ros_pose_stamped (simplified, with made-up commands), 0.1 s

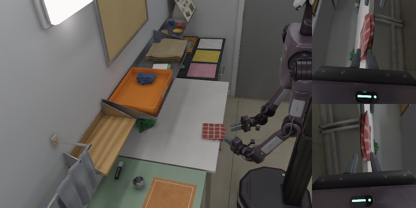R 356 -67 3, 90 40 -16, 18 0 98, 31. L 385 72 16, 75 -65 -14, -18 0 -98, 16. Base. Camera 368 1442 1324, 27 -76 -59, -96 -27 -8
right_pose: {position: {x: 0.3557, y: -0.0671, z: 0.0026}, orientation: {x: 0.437, y: 0.625, z: 0.554, w: 0.333}}
right_gripper: {position: 0.0306}
left_pose: {position: {x: 0.3852, y: 0.0721, z: 0.0157}, orientation: {x: -0.351, y: 0.667, z: -0.612, w: 0.239}}
left_gripper: {position: 0.0159}
base: {forward: 0.0000, left: 0.0000, turn_left: 0.000}

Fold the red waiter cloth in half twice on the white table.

right_pose: {position: {x: 0.3558, y: -0.0671, z: 0.0025}, orientation: {x: 0.437, y: 0.626, z: 0.554, w: 0.333}}
left_pose: {position: {x: 0.3869, y: 0.0702, z: 0.0180}, orientation: {x: -0.351, y: 0.667, z: -0.612, w: 0.239}}
base: {forward: 0.0001, left: 0.0000, turn_left: 0.000}
